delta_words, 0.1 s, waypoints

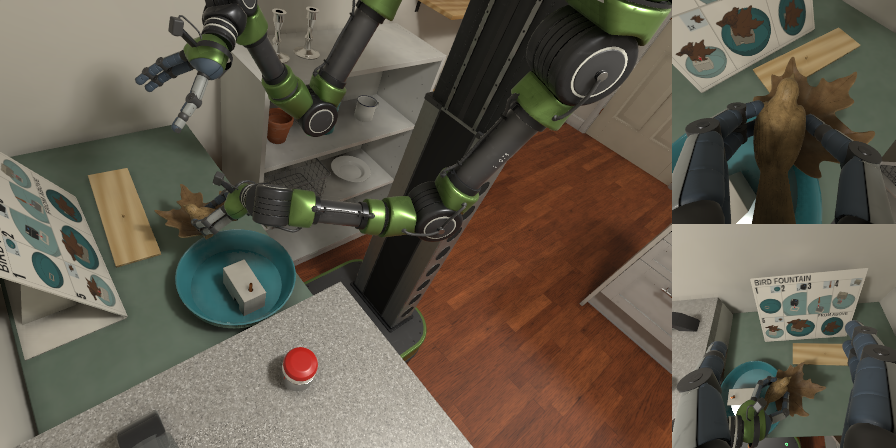R -237 432 661, -61 65 -45, -60 -1 80, 126, tips 0 -75 146, 12 74 147, -12 74 147. L -174 720 660, -74 67 8, 13 2 99, 41, tips 0 29 144, 12 -29 146, -12 -30 147. Base. Camera 1650, 14 72 69, 98 -19 0

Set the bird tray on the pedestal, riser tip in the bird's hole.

R up 1t500500500i500500500m500501500 L right 37 up 5 near 96 tipaway 2 ccw 2 tipright 2 close 15t500470488i500525491m500526491 B500500500
